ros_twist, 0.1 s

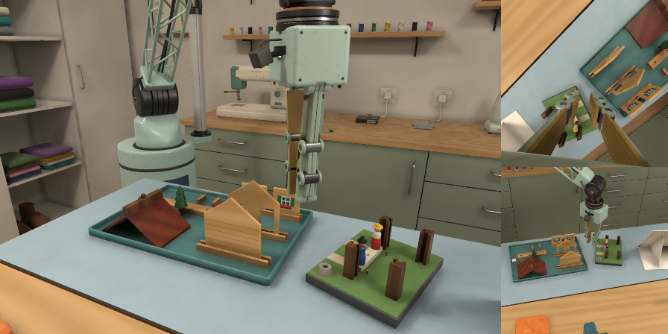R 899 -118 167, 2 0 -100, -91 41 -2, 27. Base. Camera 1274 -512 382, -75 57 -32, 61 79 0

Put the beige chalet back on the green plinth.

twist: {linear: {x: -0.199, y: -0.156, z: 0.021}, angular: {x: -0.01, y: 0.06, z: -1.36}}
gripper: {position: 0.026}
cmd_vel: {linear: {x: 0.000, y: 0.000}, angular: {z: 0.00}}
